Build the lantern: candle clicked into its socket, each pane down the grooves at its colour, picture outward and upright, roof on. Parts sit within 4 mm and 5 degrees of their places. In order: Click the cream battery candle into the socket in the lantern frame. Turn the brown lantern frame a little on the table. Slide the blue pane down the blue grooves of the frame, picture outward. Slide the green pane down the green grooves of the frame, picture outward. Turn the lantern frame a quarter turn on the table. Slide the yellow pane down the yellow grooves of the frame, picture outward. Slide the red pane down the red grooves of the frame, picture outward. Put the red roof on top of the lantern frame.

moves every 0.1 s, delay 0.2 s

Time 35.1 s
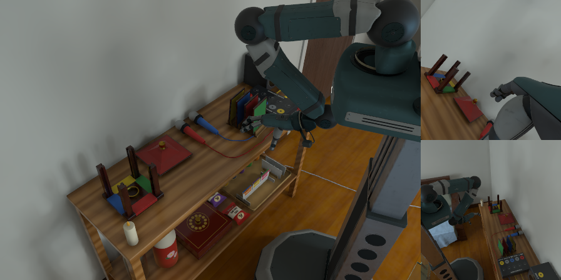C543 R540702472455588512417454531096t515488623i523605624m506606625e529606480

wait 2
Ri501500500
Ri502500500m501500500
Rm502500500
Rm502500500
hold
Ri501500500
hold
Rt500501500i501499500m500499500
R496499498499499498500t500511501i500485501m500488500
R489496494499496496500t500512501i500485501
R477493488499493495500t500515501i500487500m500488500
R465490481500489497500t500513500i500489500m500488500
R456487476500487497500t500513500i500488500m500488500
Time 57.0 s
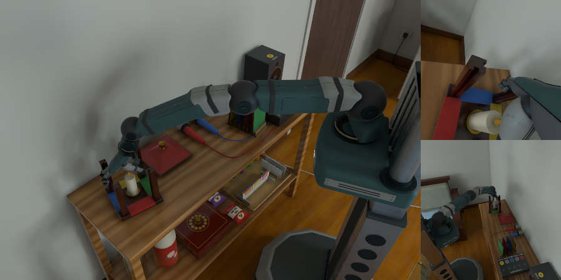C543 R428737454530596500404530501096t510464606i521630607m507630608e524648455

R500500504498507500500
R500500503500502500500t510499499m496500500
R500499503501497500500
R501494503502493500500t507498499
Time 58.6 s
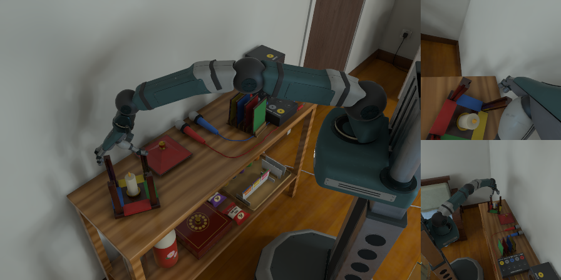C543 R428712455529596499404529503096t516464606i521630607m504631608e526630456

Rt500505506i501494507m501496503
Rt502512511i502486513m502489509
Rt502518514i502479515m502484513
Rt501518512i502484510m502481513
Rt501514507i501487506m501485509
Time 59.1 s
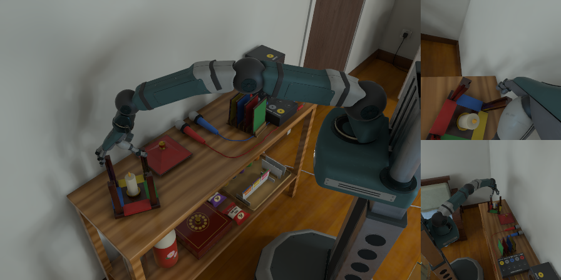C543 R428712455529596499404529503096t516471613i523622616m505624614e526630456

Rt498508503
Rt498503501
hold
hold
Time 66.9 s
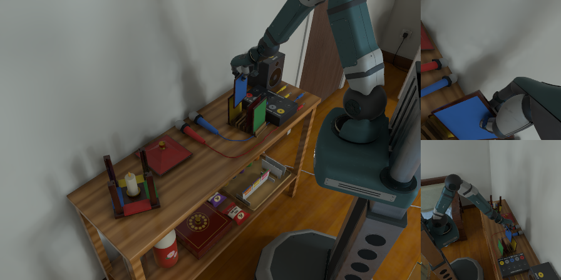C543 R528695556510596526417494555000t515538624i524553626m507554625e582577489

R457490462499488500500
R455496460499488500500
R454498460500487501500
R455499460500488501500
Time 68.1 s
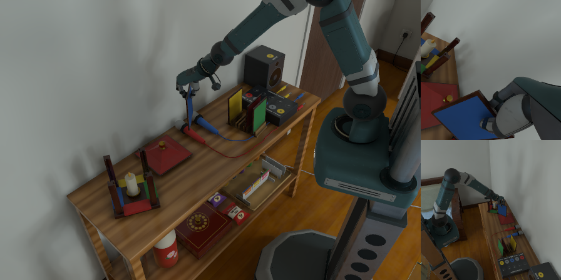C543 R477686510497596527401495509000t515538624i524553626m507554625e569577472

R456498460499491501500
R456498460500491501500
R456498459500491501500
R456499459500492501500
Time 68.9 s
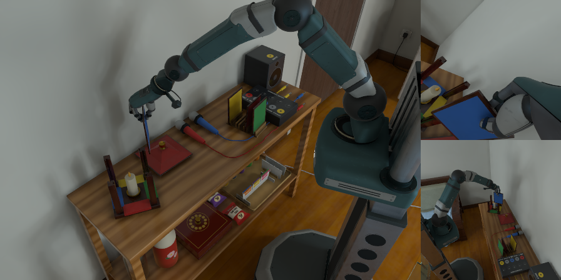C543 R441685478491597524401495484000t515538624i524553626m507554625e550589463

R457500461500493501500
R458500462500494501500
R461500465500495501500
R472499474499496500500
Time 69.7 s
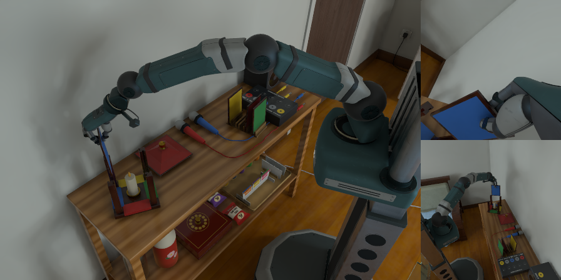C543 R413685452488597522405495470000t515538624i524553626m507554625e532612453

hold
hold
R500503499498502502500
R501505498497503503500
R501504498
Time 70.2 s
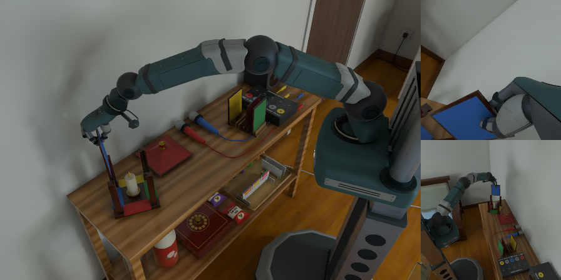C543 R413686452487597522405494470000t515538624i524553626m507554625e532613453

hold
hold
R500500500
hold
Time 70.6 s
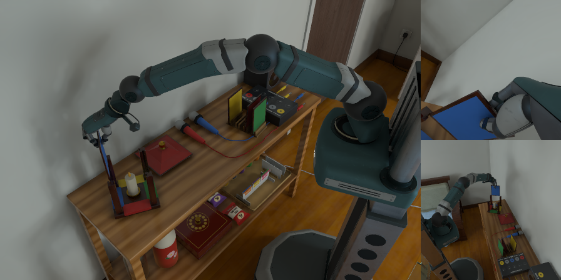C543 R413687451485597520404491472000t515538624i524552626m507554625e532612453

hold
R500502500
R500504500
R500505500
R500504500
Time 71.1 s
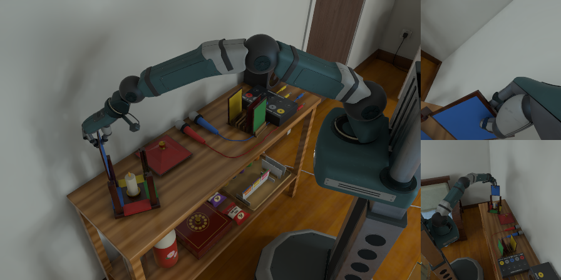C543 R413687451485597520404491472000t515538624i524552626m507554625e532612453

Rt502514495m499495498
R500501500
hold
hold
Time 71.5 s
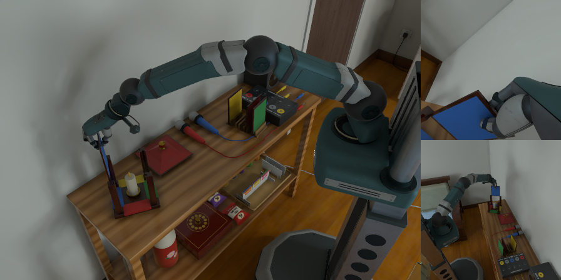C543 R413689451485597520404491472000t515538624i524553626m506554625e532613453

R500505501t502512496
R500510501t501511496i498494497m500496498
R500515501t501510497i498495498
R500518501t501509497m500497499
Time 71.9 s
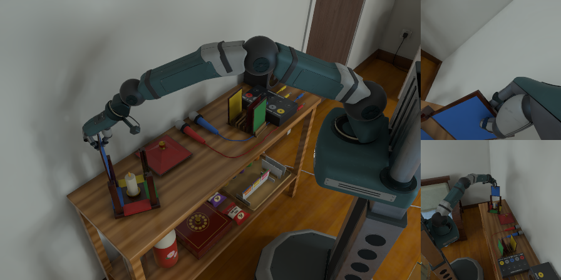C543 R413690451485597520404491472000t515538624i524553626m506554625e532614453

R500523501
R500528500t501508497i499495498
R500534500
R501538500
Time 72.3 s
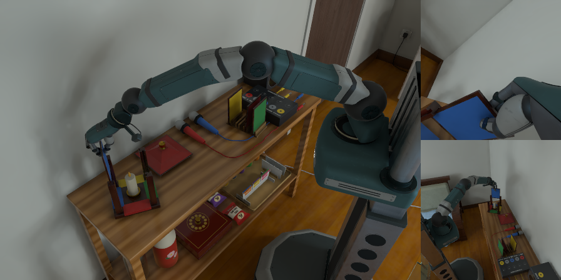C543 R413699451485597520404491472001t515538624i524553626m506555625e530617453

R501540500t501508498i499496499
R500540500
R500535500
R500528500i499496498
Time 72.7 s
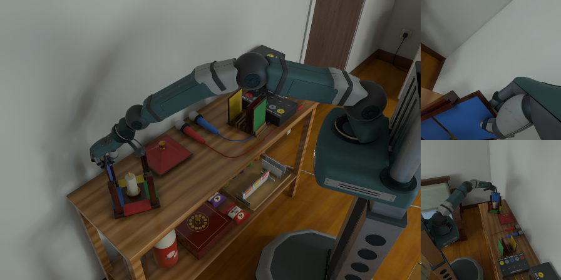C543 R413714451485597520404491472001t515538624i524553626m506554625e527625453

R500519500
R501513500
R500505500
hold
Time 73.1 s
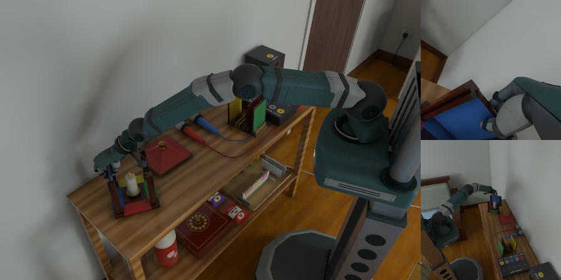C543 R413726451485597520404491472001t515538624i524553626m506555625e525634453

R500501500
hold
Rt501505498i499497499m500498499
Rt500502500i500499500m500499500
Rt500499500i500501500m500501500
Rt500497500i500503500m500503500
Rt500495500i500505500m500505500
Rt500488500i500514500m500511500
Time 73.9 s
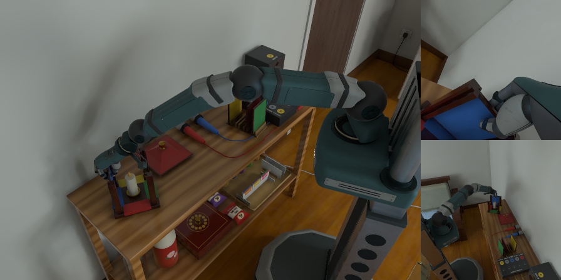C543 R413726451485597520404491472003t515537624i524554626m506555626e525634453

Rt500492500i500511500
hold
Rm500502500
hold
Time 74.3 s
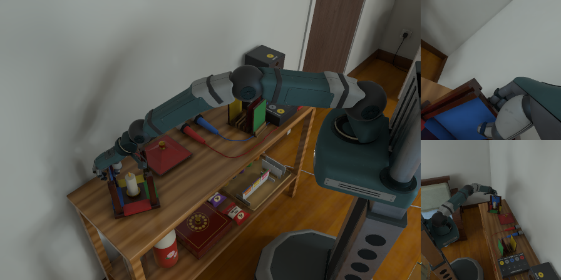C543 R413726451485597520404491472022t514528624i524565626m506564626e525634453

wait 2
R500493500
R500484500
R501469501
R503460502499502499500t500501500i499498500m500499500
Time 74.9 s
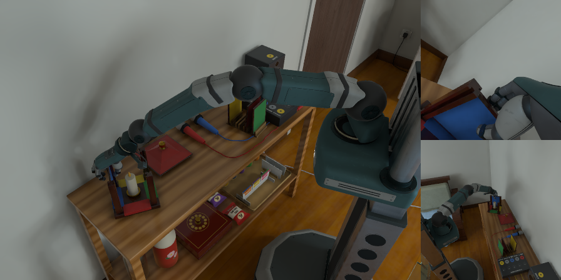C543 R413725451485597520404491472025t515527624i524567626m506567626e525634453

R512463509495507496500t501512497i499493498m500494498
R522474518490514493500t500504500i500496500m500496500
R532489527486521490500t502517495i499491498m500492497
R539500532484526488500t500497502i500501501m500500501
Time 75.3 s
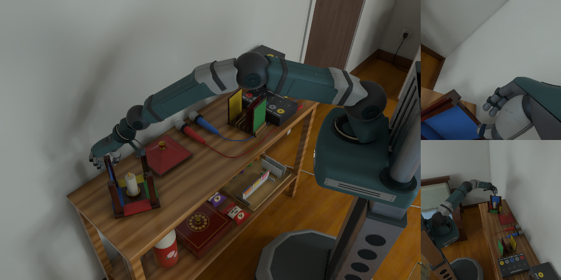C543 R415711452488598518403492476021t515529624i524565625m506565625e528623454

R543506535483529487500
R544507536483531486500
R545507536484532486500
R545508536485533487500t500499500
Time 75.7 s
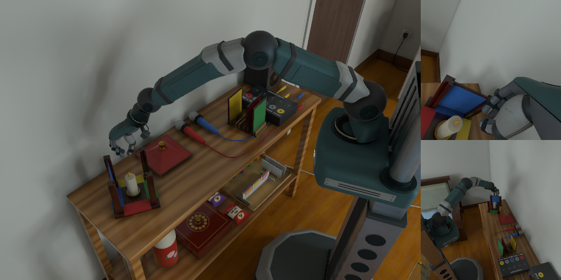C543 R430710464506600498401506511012t515535624i523561625m506561625e533612460

R545506537486534488500
R546505537487535488500
R546504537488535487500
R547504536489536487500
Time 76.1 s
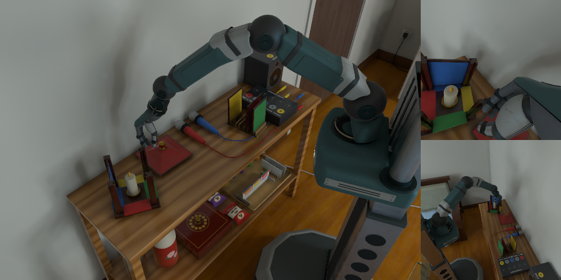C543 R449712477516594471419529550016t515531625i524563626m506562626e538605467

R547503536490537487500
R548503536491537487500
R548502536492537487500
R548503535493538487500
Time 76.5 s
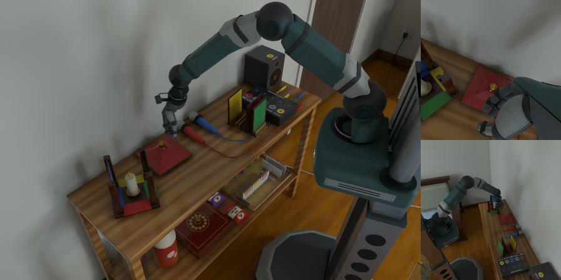C543 R467713491511585449459550576017t515531625i524563626m506562626e543600475

R548502534493539487500
R548503533494539486500
R548502532495539485500
R547502531495539485500
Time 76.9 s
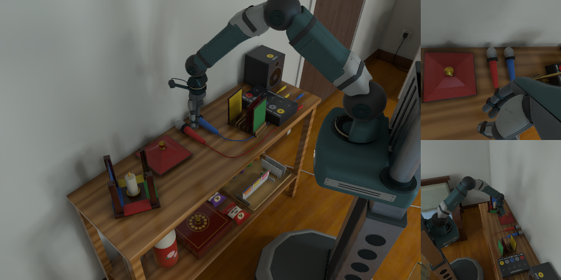C543 R486714505495579439513561578017t515531625i524563626m506562626e549597484

R547502531496539484500
R546502530497539484500
R545502529497538483500
R545502528497538482500
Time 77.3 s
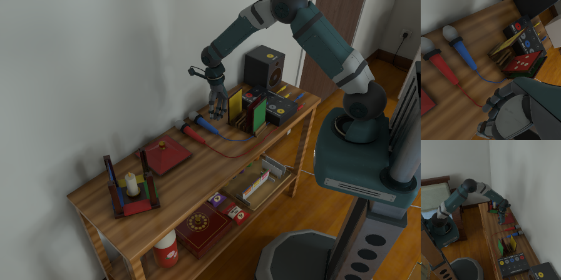C543 R505715519477578442563557553017t515531625i524563626m506562626e555597493

R544502529498538481500
R544502530498537480500
R543502530498536479500
R542502529498535479500
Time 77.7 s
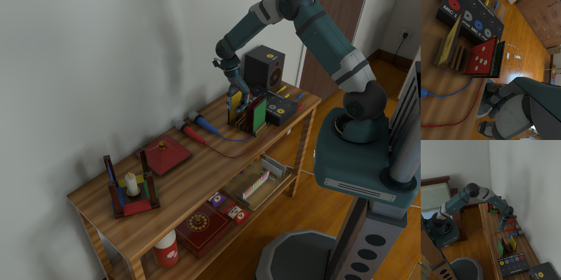C543 R524715532469584455592538508017t515531625i524563626m506562626e561599503

R540502528498533479500
R537501526498530480500
R528501520498522484500
R518501512499514489500
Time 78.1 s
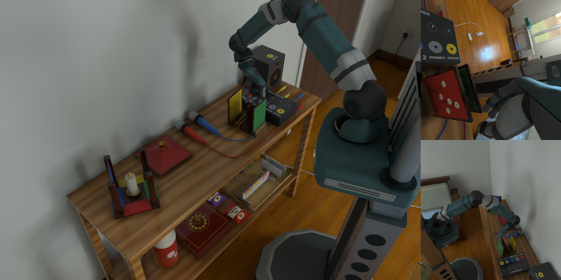C543 R542716545475591467591510460017t515531625i524563626m506562626e567607514

R507501505500507494500
R501500501500502498500
hold
hold
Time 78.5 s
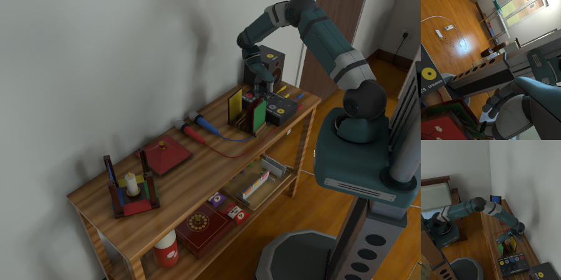C543 R551716552484594471579495439017t515531625i524563626m506562626e570613520

hold
hold
R500507499
R500514499
R500522499
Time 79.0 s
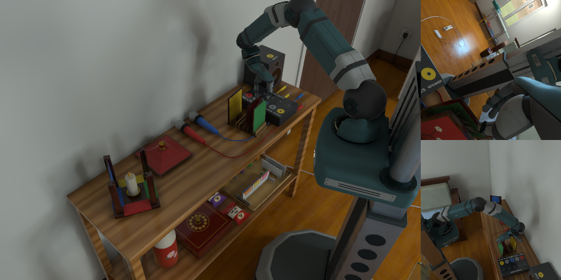C543 R551717552484594471579495439017t515531625i524563626m506562626e570614520

R500525499
R502524498
R503517497
R503509498
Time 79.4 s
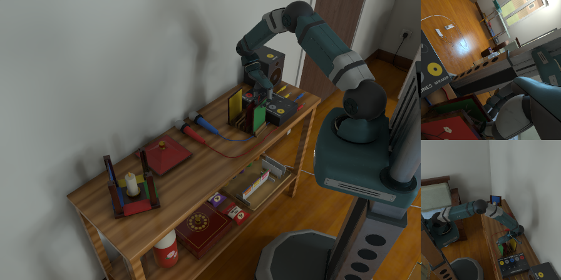C543 R551726551484594470579494439017t515531625i524563626m506562626e569618522

hold
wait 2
Rt500506500i500494500m500495500
hold
Rt500506500i500494500m500494500
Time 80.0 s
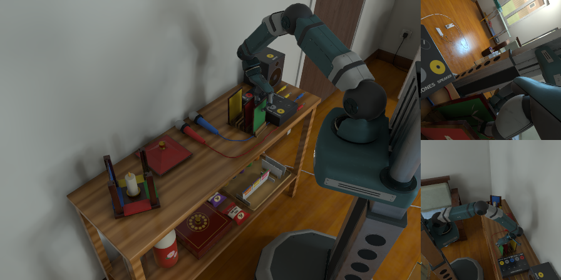C543 R552729551484594470579495439017t515531625i524563626m506562626e569621523

Rt500506500i500494500m500494500
Rt500505500i500494500m500494500
Rt500502499m500499499
Rt501506497i499497498m500497498
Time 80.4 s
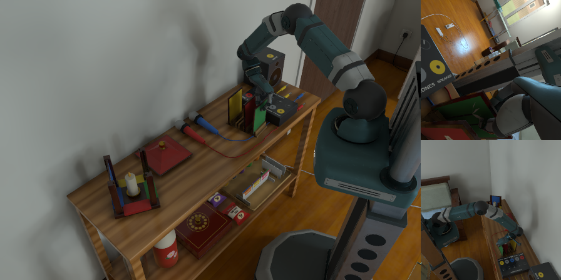C543 R552729551484594470579495439004t515537625i524556626m506556626e569621523

Rt501513495i499496497m499496497
Rt502516494i498495497m499494497
hold
Ri498493497m500493497
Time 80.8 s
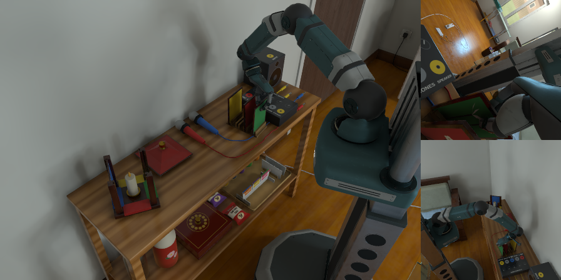C543 R552729551484594470579495439001t515538624i524554626m507555625e569621523

hold
hold
R500492500
R500483500
R500471500
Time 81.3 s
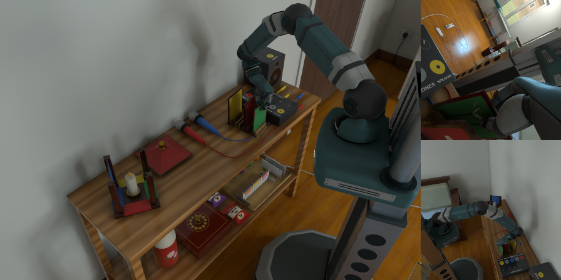C543 R552729551484594470579495439000t515539624i523554625m507555625e569621523

R500461500
R499452499500499501500
R498445498500498502500
R495443495500495504500
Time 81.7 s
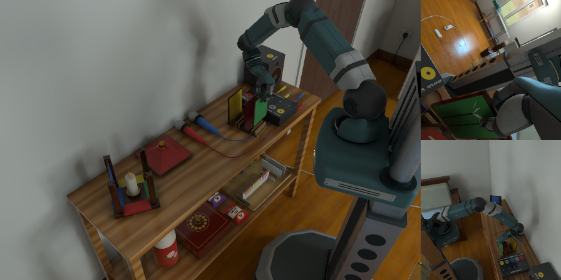C543 R552716551484594471579495439000t515539624i523554625m507555625e570613520

R492445494500493505500
R490457491500491507500
R487471490500488509500
R480486484501481514500
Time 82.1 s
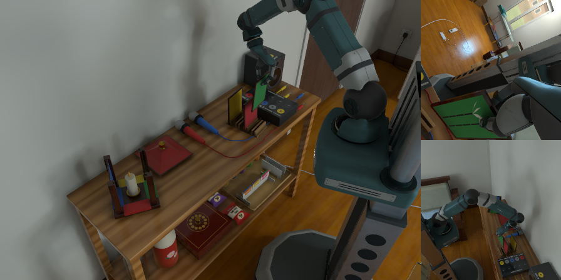C543 R549693548480593470584500446000t515539624i523554625m507554625e573599512

R472497479502474518500
R465501473502467522500
R461501470502462523500
R459499470502459523500
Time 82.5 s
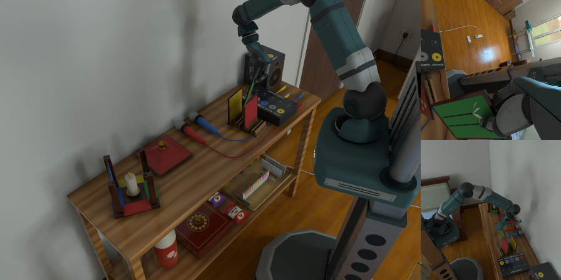C543 R538688539470587462595524479000t515539624i523554625m507554625e573588501

R458499470503457522500
R458499470503456521500
R458499470504455520500
R458498471505455519500
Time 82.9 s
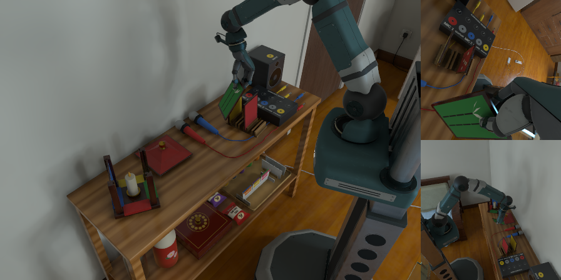C543 R522688527470580448582549528000t515539624i523554625m507554625e571584492

R457498470505455518500
R456498470506454517500
R456498469507454516500
R456498468509454515500
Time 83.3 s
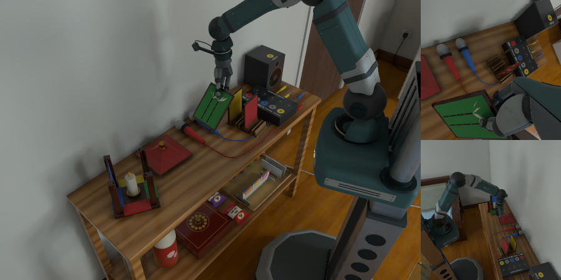C543 R505687513487577438534562571000t515539624i523554625m507554625e568581483

R455497467510455515500
R455497466511455514500
R455498464512455514500t501513495i499494498m499493496
R456498463513456513500
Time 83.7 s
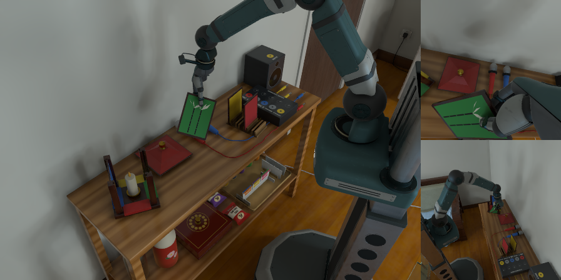C543 R488687500509584447470553579000t515539624i523554625m507554625e564580475

R456497463515457513500
R456497463516457514500
R457498462517458514500
R458499461519460514500
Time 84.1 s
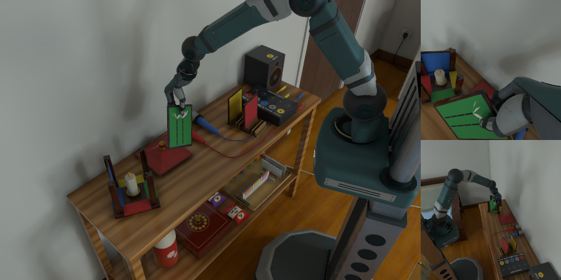C543 R471686486519595474419530551000t515539624i524555625m506554625e560581468

R459499462520462514500
R460499463520464513500
R464499465520467513500
R472500473516475511500
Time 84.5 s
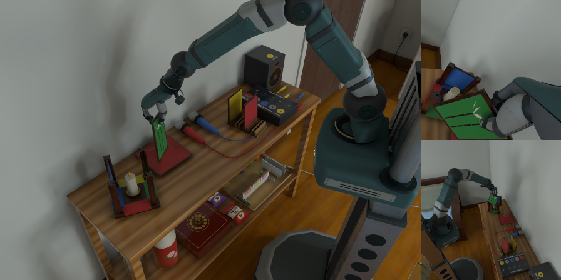C543 R454685472505600508400505502000t515539624i524555625m506554625e555584462

R482500482511484507500
R491500491505493504500
hold
hold
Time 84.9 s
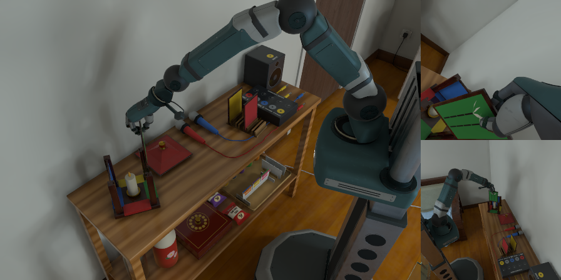C543 R443685463487595527405495470000t515539624i524555625m506554625e551587457

hold
R501502498501498500500
R501504496503496500500
R501505494504494500500
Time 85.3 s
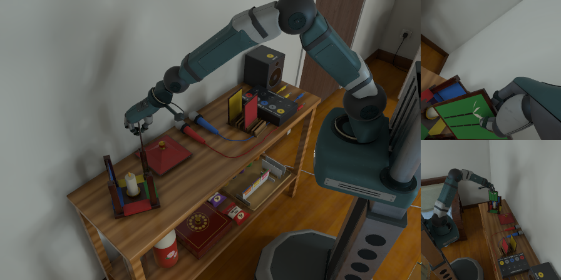C543 R443685463486595527405494470000t515539624i524555625m506554625e551587457

R501505494504495500500
R501504496
R501502498501499500500
hold
